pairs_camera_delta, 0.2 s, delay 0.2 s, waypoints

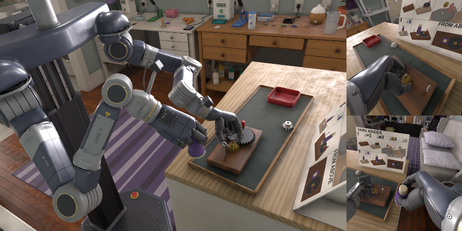R 55 53 705, 42 44 79, 77 28 -57, 28, tips 14 24 124, 23 67 125, 7 68 125, -10 43 56, -22 41 51. L 198 89 883, 31 94 14, -89 33 -31, 24, tips 15 -20 124, 15 -74 125, 6 -43 74, -10 -41 66, -22 -39 60. Base. Camera 655, -12 -82 -57

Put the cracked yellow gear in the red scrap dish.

R: position x=+0 y=+0 z=-1 rotation rx=+0.0 ry=+0.3 rz=+0.4 grip=-14 thumb thumb_x=+6 thumb_y=+44 thumb_z=-20 index index_x=-2 index_y=-25 index_z=-9 middle middle_x=-2 middle_y=-21 middle_z=-9 ring ring_x=+0 ring_y=-1 ring_z=+0 little little_x=+1 little_y=-2 little_z=+2 | L: position x=+0 y=+0 z=+0 grip=-11 thumb thumb_x=+0 thumb_y=-7 thumb_z=+0 index index_x=+0 index_y=+9 index_z=+0 middle middle_x=+0 middle_y=+0 middle_z=+1 little little_x=+1 little_y=+0 little_z=+0 | base forward=+1 left=+0 turn_left=+0.0
